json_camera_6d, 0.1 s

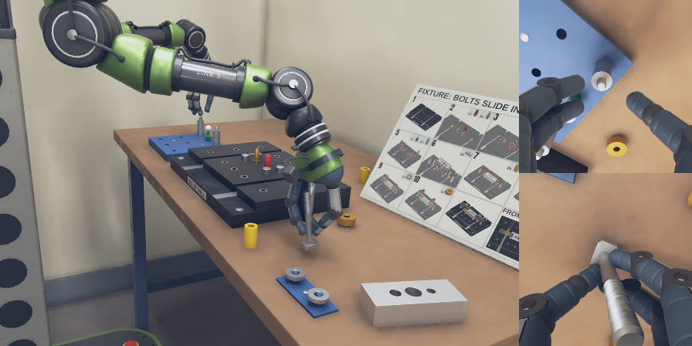R 93 94 825, -5 94 33, -79 -24 56, 0, tips 0 -9 144, 12 11 147, -12 1 143. L -180 -202 1465, -5 94 33, 47 -27 84, 36, tips 0 27 146, 12 -26 147, -12 -26 147. Base. Camera 413, 5 -94 -33
{"right": {"position": [0.093, 0.094, 0.825], "rotation": [-0.611, 0.231, -0.757, -0.790, -0.241, 0.565], "gripper": 0.000, "thumb": [0.000, -0.009, 0.144], "index": [0.012, 0.011, 0.147], "middle": [-0.012, 0.001, 0.143]}, "left": {"position": [-0.180, -0.202, 1.465], "rotation": [-0.882, -0.196, 0.428, 0.468, -0.269, 0.842], "gripper": 0.036, "thumb": [0.000, 0.027, 0.146], "index": [0.012, -0.026, 0.147], "middle": [-0.012, -0.026, 0.147]}, "base": [0.000, 0.000, 0.000]}

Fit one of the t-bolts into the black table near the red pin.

{"right": {"position": [0.093, 0.090, 0.824], "rotation": [-0.612, 0.230, -0.757, -0.789, -0.242, 0.564], "gripper": 0.001, "thumb": [0.000, 0.001, 0.140], "index": [0.012, -0.004, 0.141], "middle": [-0.012, -0.001, 0.142]}, "left": {"position": [-0.180, -0.202, 1.465], "rotation": [-0.882, -0.195, 0.428, 0.468, -0.269, 0.842], "gripper": 0.036, "thumb": [0.000, 0.027, 0.146], "index": [0.012, -0.025, 0.147], "middle": [-0.012, -0.026, 0.147]}, "base": [0.000, 0.000, 0.000]}
